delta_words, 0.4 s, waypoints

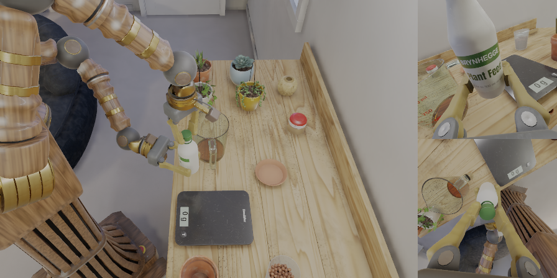R -62 607 512, 0 100 0, -72 0 -69, 28. L -57 739 510, 92 8 -38, -38 0 -93, 50. Camera 1710, 0 78 63, 100 0 0

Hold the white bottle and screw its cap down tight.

R down 7 close 28 L right 0 close 5
